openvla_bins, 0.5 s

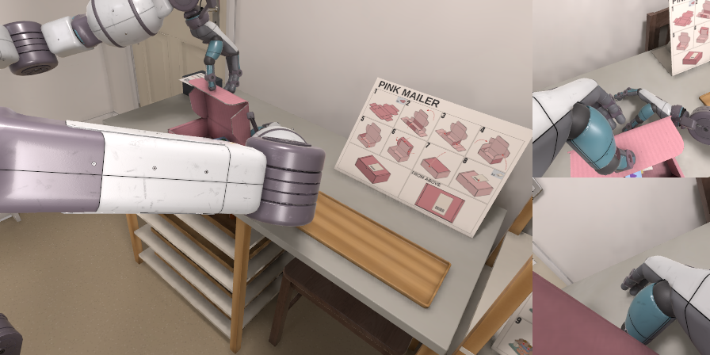R -48 -144 1188, -61 -7 79, 76 -33 55, 112, tips 21 -8 153, 30 124 155, 5 124 155. L -127 -263 1022, -4 98 17, -63 11 -77, 50, tips 22 -22 153, 30 -93 155, 6 -93 155. Base. Camera 641, 9 -79 -60

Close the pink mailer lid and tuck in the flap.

128 128 128 128 128 128 240 128 128 128 128 128 128 128 128 128 107 152 121 152 143 111 106 127 127 128 128 128 128 128 128 128 128 128 128
